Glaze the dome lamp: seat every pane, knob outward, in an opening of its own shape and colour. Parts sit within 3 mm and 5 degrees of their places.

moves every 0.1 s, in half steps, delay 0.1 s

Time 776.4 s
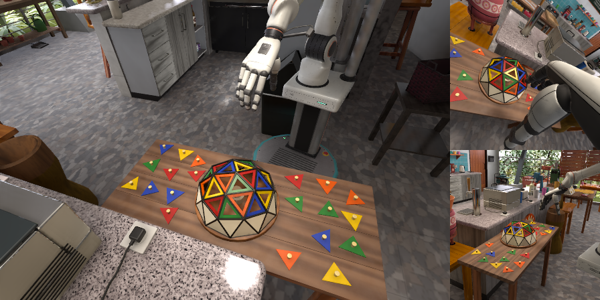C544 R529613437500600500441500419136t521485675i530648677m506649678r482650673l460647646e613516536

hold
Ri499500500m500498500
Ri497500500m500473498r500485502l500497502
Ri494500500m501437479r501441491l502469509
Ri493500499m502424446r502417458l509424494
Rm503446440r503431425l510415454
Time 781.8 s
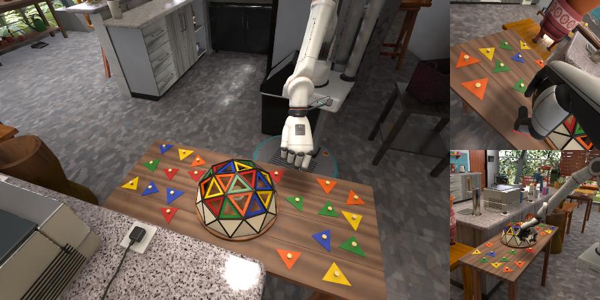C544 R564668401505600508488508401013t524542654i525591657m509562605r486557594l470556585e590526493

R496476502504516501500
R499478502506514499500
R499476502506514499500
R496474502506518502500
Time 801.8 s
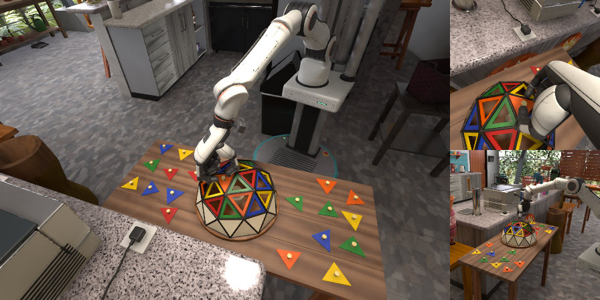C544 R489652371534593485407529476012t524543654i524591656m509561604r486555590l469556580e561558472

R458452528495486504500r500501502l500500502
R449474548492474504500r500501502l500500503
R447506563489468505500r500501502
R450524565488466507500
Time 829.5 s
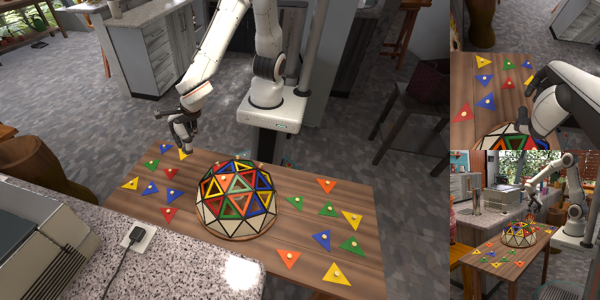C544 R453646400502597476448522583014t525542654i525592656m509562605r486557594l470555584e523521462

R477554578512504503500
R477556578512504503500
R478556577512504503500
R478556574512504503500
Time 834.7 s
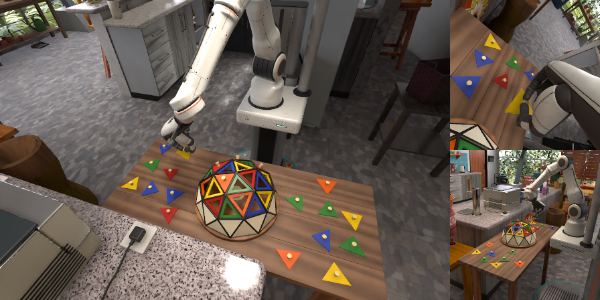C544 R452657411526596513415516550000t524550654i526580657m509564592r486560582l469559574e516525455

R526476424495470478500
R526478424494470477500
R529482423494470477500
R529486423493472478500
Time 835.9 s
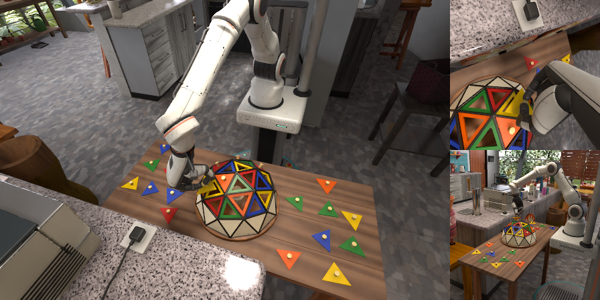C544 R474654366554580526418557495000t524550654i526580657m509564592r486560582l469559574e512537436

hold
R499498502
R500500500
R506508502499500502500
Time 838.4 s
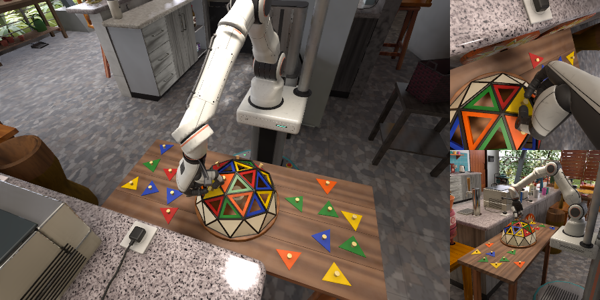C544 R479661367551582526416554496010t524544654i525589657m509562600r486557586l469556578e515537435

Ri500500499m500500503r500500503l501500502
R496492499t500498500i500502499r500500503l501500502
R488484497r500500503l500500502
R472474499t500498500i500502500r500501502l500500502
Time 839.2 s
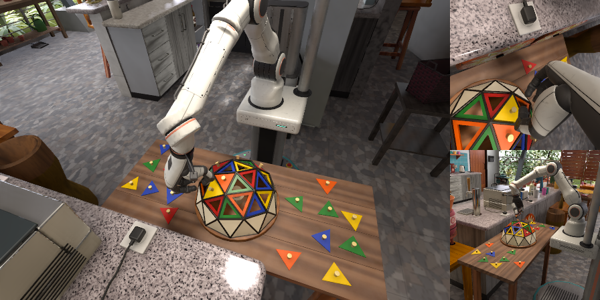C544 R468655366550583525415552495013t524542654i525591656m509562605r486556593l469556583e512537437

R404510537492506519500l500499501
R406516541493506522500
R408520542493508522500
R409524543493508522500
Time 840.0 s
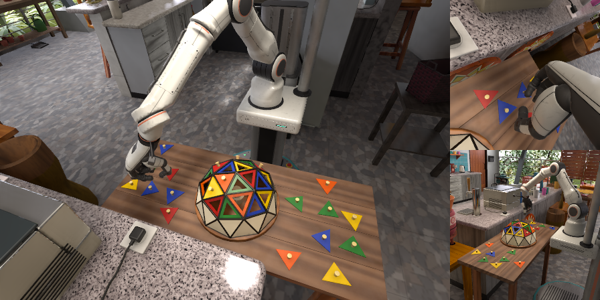C544 R426663383527595513404527500013t524542654i525591656m509562605r486557594l470555584e501538444

R417540543491508521500
R415542545490508522500
R418548544490508522500
R422554542490508522500
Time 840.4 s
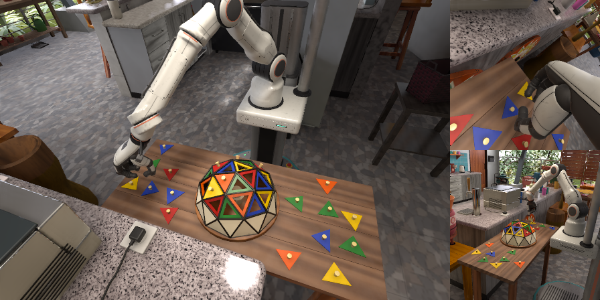C544 R406672392514599505401514505013t524542654i525591656m509562605r486557594l470555584e494541446

R427560538491506521500
R444560530493504514500
R464558519496504509500
R481544511
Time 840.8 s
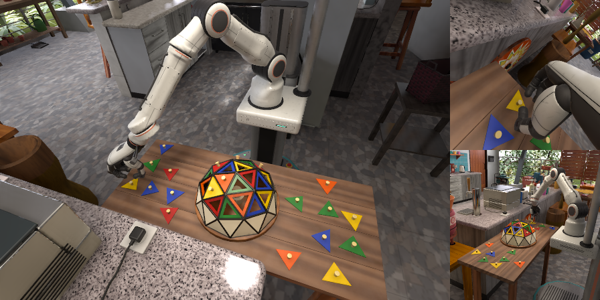C544 R390685400502600499400502508013t524542654i525592656m509562605r486557594l470555584e484549446

R494520506
hold
hold
hold
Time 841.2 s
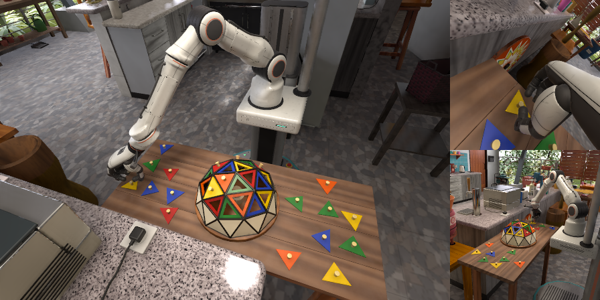C544 R386691402500600499400500509013t524542654i525591656m509562605r486557594l470555584e481553446

R503498499
hold
R503498499
hold
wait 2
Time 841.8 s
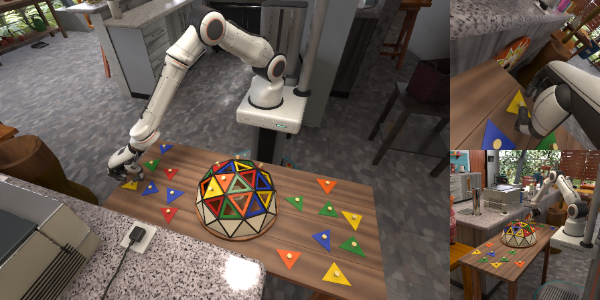C544 R387691401500600499400500510013t524542654i525591656m509562605r486557594l470555584e481553445

R503508499
R503518499t500503500i500497500
R501518498t500505500i500495500
R500512500
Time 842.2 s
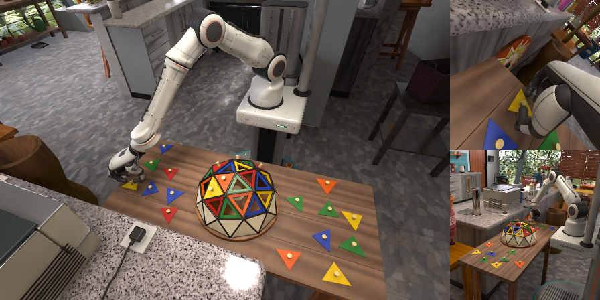C544 R387693401500600499400500510011t524544654i525590657m509562605r486557594l470555584e481555445

R502504501499500502500t500503500i500495500
Ri500495500
Rt500502500i500495500
Rt500503500i501495500
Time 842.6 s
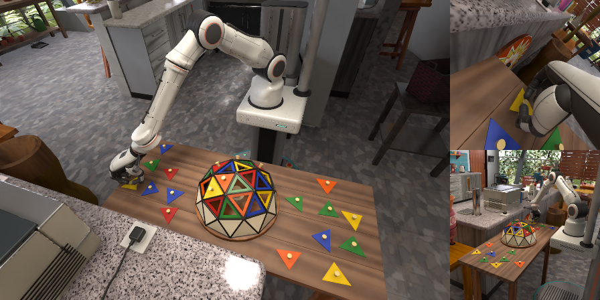C544 R387695401499600498400499509004t524548654i525584657m509562605r486557594l470555584e480556444

Rt500503500i501495500
Rt500504500i501495500
Rt500500499i500498498r500500499
Rt501502498i500497497m500500496r500500496l501501497
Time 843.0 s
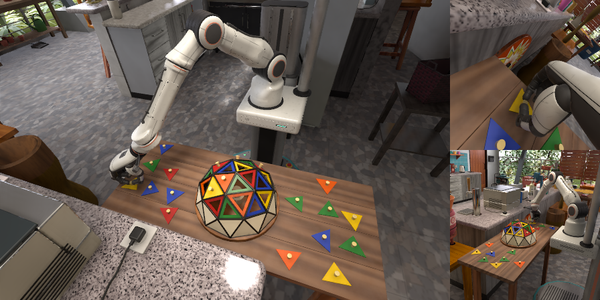C544 R387694401499600498400499510000t524550655i526580658m509562605r486557594l470555584e480556444

Rl501501496
Rt501505499i501496499m500500495r500500496
R502492501m500500495r500500496l501501496
R502480501t500504499r500500496
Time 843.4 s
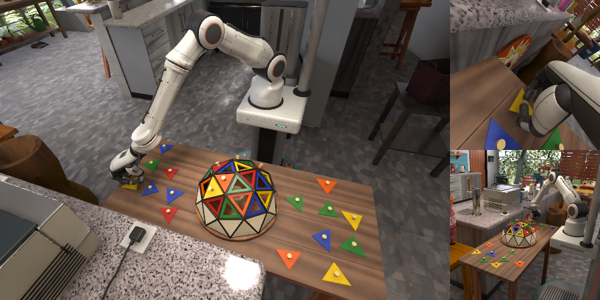C544 R387695401499600499400499510000t525550654i526580657m509562600r486557589l470556581e480556444

R507462500m500500496r500501496l500501497
R516442501m500500496r499501496l500500497
R531426501498506499500
R546416499497512501500m500501497r499501497l500501497
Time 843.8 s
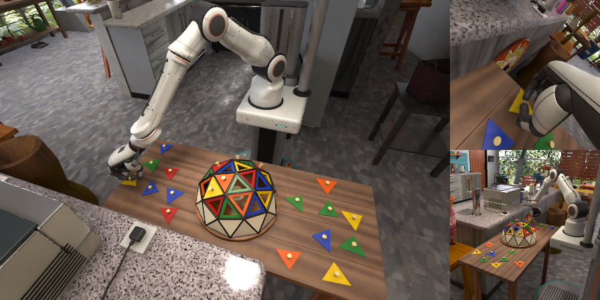C544 R389685401499600498401499510000t524550655i526580657m509562594r486558584l470557576e483551446

R563414498496518502500
R578416498494526501500
R585424498493530500500m500501499r500502499
R588434498493532500500
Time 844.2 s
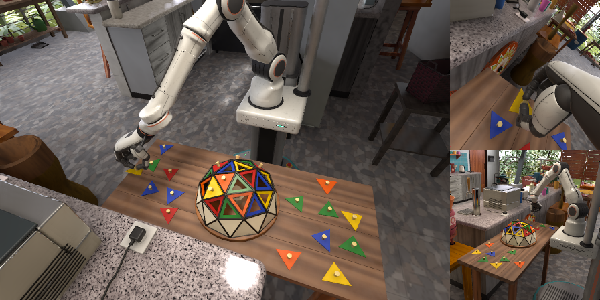C544 R403667400496600494404498526000t524550655i526580657m509563592r486559582l469558574e496537450

R594438499493532500500
R597444499492532497500
R599448498492532497500
R600454496492532497500
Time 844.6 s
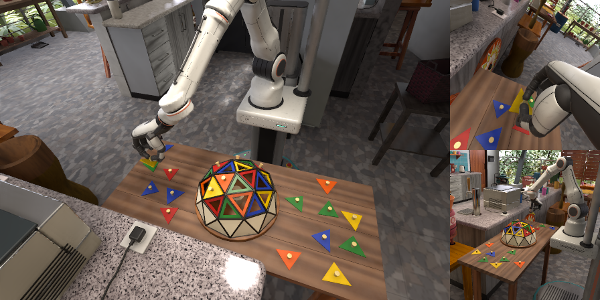C544 R422654399492599488413499549001t524550655i526580657m509564591r486560581l469558574e511527454

R605458497491532496500
R605462497492532495500
R605464497492530495500
R606470495492530495500
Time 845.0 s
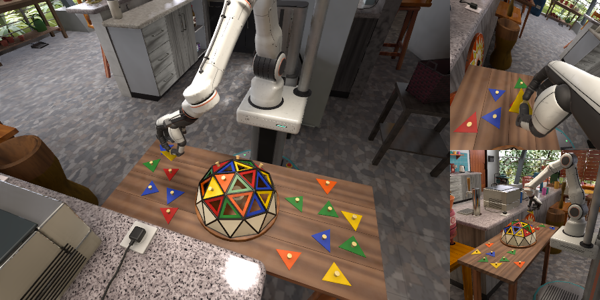C544 R444644397488598483427503569001t524550655i526580657m509564591r486560581l469558574e523522459

R608474496490530493500
R609478495490532493500
R609484495490530493500
R611490494488530492500
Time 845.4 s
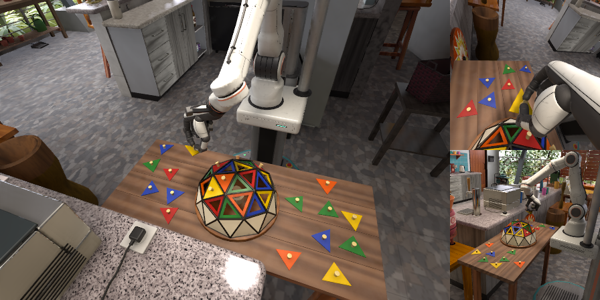C544 R465639396486597479443509582001t524550655i526580657m509564591r486560581l469558574e532519465

R611496494488530492500
R610502493488530492500
R606512491488528492500
R605524490491522492500
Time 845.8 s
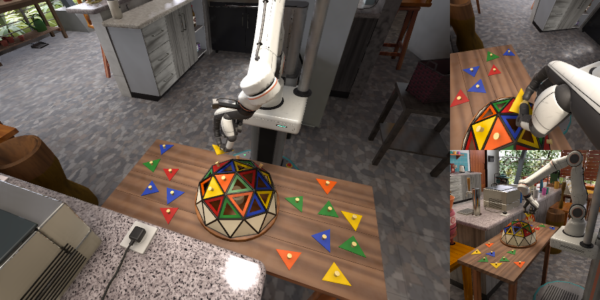C544 R488638394482595474463518591001t524550655i526580657m509564591r486560581l469558574e537518467

R587536488494514494500
R556546487496508495500
R529538488
R511518495
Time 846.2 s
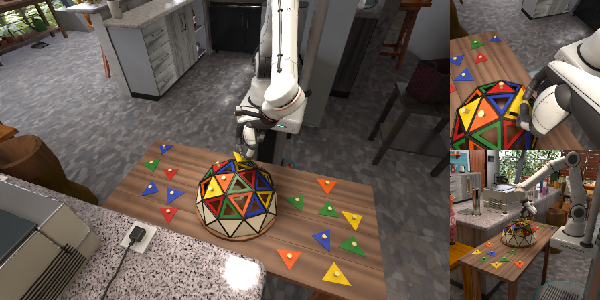C544 R507645391480594472476523594001t524550655i526580657m509564591r486560581l469558574e539519462

hold
hold
hold
hold
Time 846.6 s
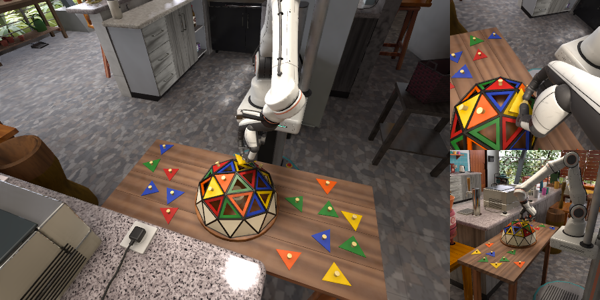C544 R508648390482594471476524594001t524550655i526580657m509564591r486560581l469558574e539519461

hold
R498500503
hold
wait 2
R495510497501502498500
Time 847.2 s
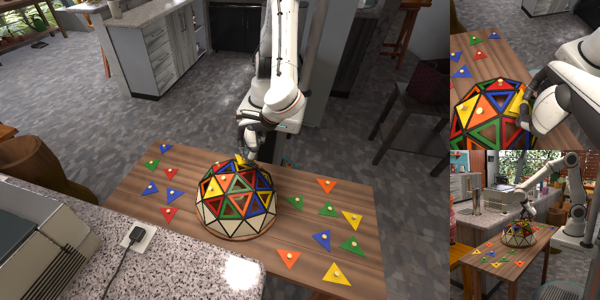C544 R508648390482594471476524594001t524550655i526580657m509564591r486560581l469558574e539519461

R493520493503504499500
R494522491503504499500
R496516495
R497512498
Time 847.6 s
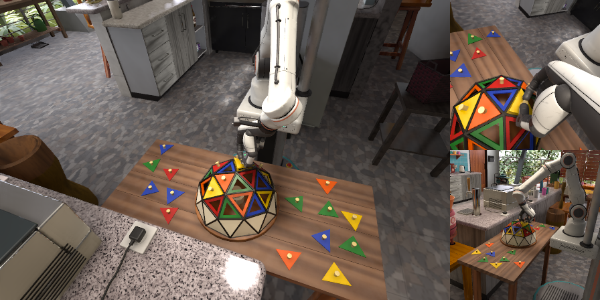C544 R507652388482595473478523595001t524550655i526580657m509564591r486560581l469558574e538521456

R497510498
R497508498t502504498
R498506499
hold
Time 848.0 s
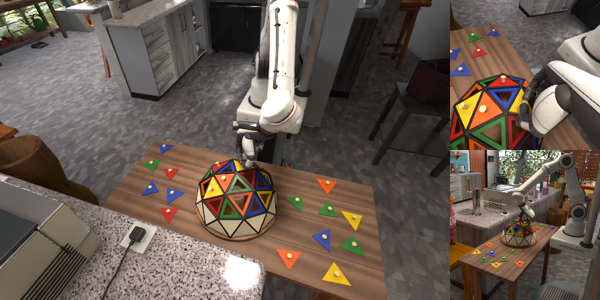C544 R506654387482595473478523595000t525550654i526580657m509564591r486560581l469558574e538522454

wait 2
Rt500502499i500497499
R499500502t500501500i500499500
Rt500499500i500501500
Rt500499500
Rt500498500i500502500
Rt501498500i500503500
Rt500494501i499508500m500499502r500499502l500499502
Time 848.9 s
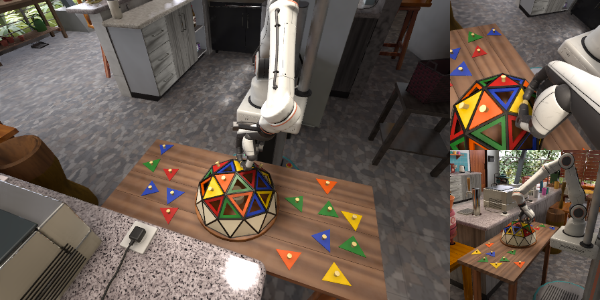C544 R506654387482595473478523595004t525548654i526582657m509564591r486560581l469558574e538522454

Rt500495500m500499507
Rt499498500m500498510r500496505l501498508
Rm499500508r500498508
R501496503t499500500i500501499m499500506r500499507l500500504
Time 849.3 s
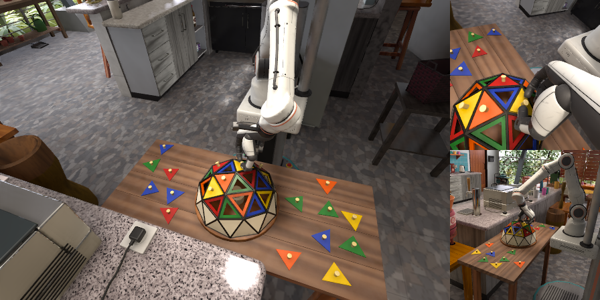C544 R506654387482595473478523595011t525543655i525589657m509562600r486557586l469556579e538522454

R501488506t500498500i499502499m500500504r500501505l500500503
R504476508i499502500r500500503
R517458511r500500503
R534448510501500498500l501499501
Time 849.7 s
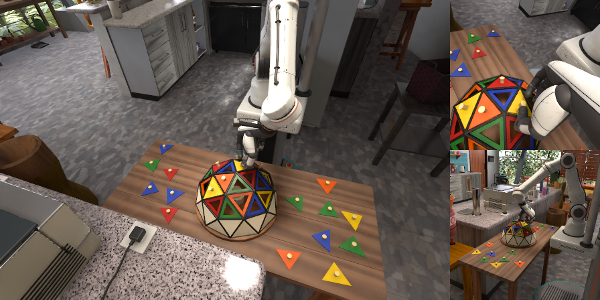C544 R507651388482595473478523595013t524542654i524592657m509562605r486557593l469556583e538521456

R562464500507500497500
R586490485511498495500
R593518475512498493500
R590538473512498493500
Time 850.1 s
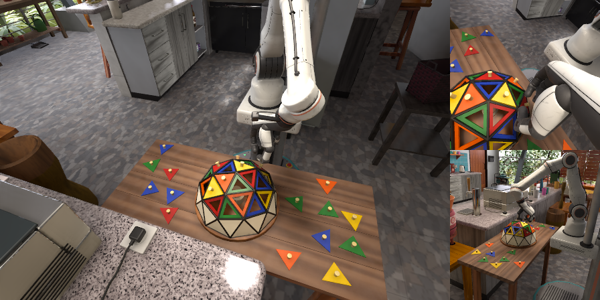C544 R522645387485596478478519596014t524542655i524592657m509562605r486557594l470555584e542520458

R586552470513496492500
R584560471513496492500
R575566473511496490500
R571572475511496490500
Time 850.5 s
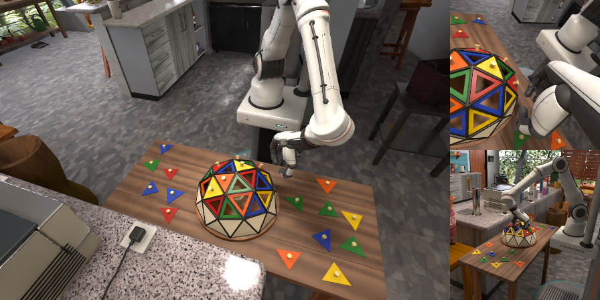C544 R541657381489599488477510597014t524542655i524592657m509562605r486557594l470555584e548528442

R566578476511496490500
R559584476509496489500
R549590480509498489500
R540588486508498491500
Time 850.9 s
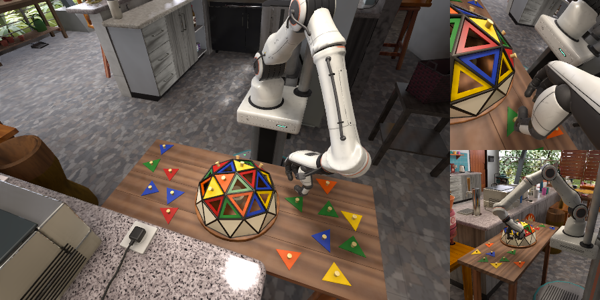C544 R555674376495600497475502597014t524542655i524592657m509562605r486557594l470555584e555541426

R528580490504498493500
R513562494499498494500
R504534501
R501510503
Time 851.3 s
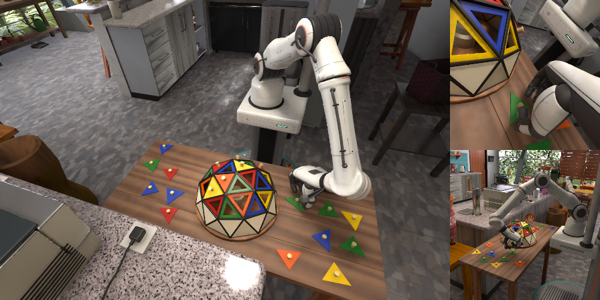C544 R561689374497600501474499597014t524542655i524592657m509562605r486557594l470555584e558554415

hold
hold
R498510499
R498518499t500503500i500497500
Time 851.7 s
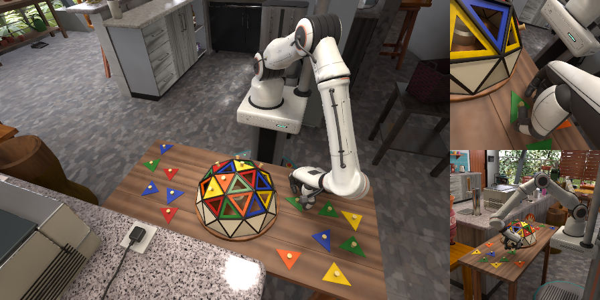C544 R561691374499600500474500597014t524542655i524592657m509562605r486557594l470555584e558554415

R499520502t500505500i501495500
R499512502500500500500i501494500
R499506502t500503500i501494500
Rt500502500i501495500
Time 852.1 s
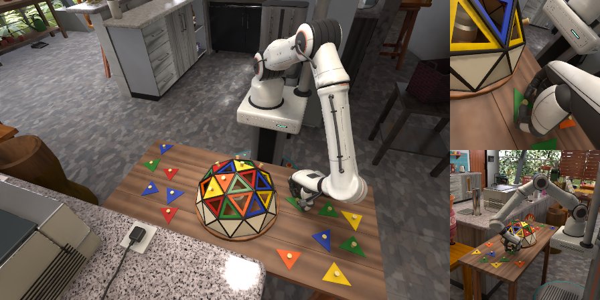C544 R561694373498600500474500597007t524546655i525587657m509562605r486557594l470555584e559557414

Rt500502500i501494500
Rt500503500i500494500
Rt500504500i500494500
Rt500501499i500499498r500500499
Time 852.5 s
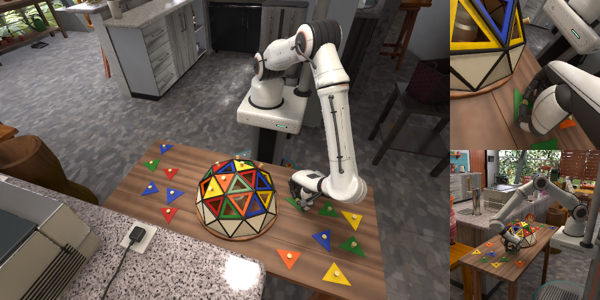C544 R561695373498600500474500597002t524548655i526580658m509562605r486557594l470555584e559557413

Rt501503498i501497497m500500497r500501496l500501497
Rm500499495r500500496l501501496
R499496502t500504499i500496499m500500495r500500496
R499484502m500500495r500500496l501501496
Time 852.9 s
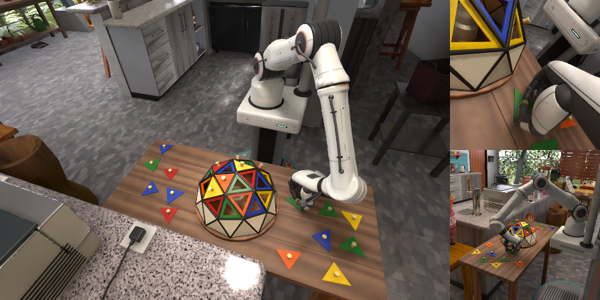C544 R561695373498600500474500597001t525549654i526580656m509561601r486557590l470556581e559557413

R499468502m500500496r500500496
R498446503501498498500i501496498m500500496r500501496l500501497
R493428503499496497500m500500496r500501496l500501497
R488410504498488496500
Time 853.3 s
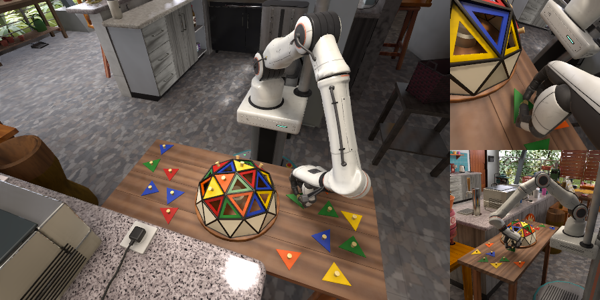C544 R561686373500600500473500596001t524549655i526580657m509562596r486557586l470557577e558553416

R484400506498478496500m500501497r499501497l500501498
R481404507496470495500
R480412506496466492500m500501498r499502498
R478422507494464494500
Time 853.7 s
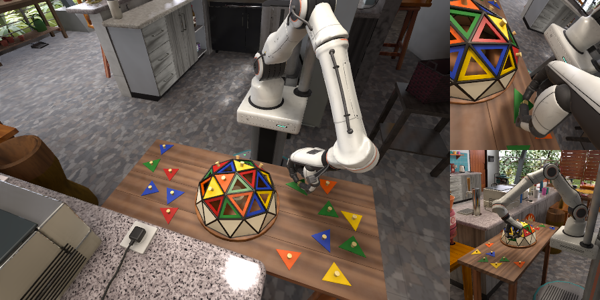C544 R557666374505600496456505590001t524549655i526580657m509563592r486558582l469559575e555539428

R478428507494464494500
R478432507494464494500
R477432506492464495500
R474432507490464493500
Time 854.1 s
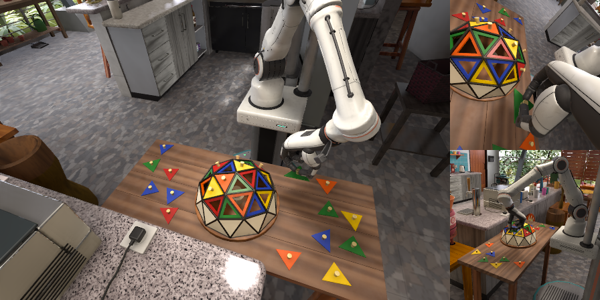C544 R553650375513599493434513574001t524549655i526580657m509563591r485560582l469559574e552528442

R471432507490466493500
R468434508491466496500
R468436508488466497500
R466436509488466497500
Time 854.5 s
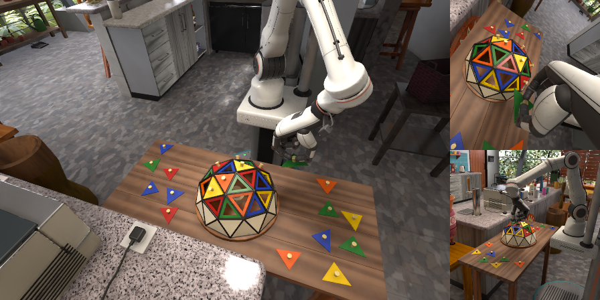C544 R547635376520597490418523552001t524549655i526580657m509563591r485560582l469559574e547520459

R463436509489466495500
R463438509486466496500
R457440510486466496500
R455444511486468496500
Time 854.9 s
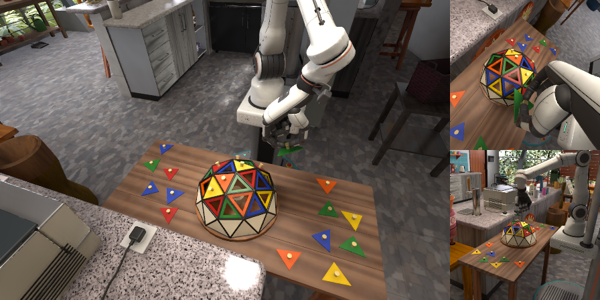C544 R540622377528595486408530526001t524549655i526580657m509563591r485560582l469559574e542516477

R452446511483468496500
R449450512482468498500
R444454513482468498500
R439460513482468498500
